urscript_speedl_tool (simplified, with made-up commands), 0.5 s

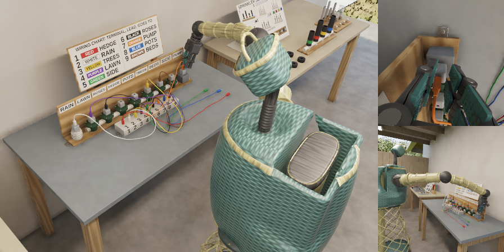R 46 1234 2005, -27 95 -16, 52 1 -85, 22. Base. Camera 1355, 3 65 76, 100 -5 0

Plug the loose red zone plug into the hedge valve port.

speedl(in_tool([0.006, 0.001, -0.073, -0.01, 0.02, 0.00]), a=5)
rq_move(205)
set_base([0.000, 0.000, 0.000])
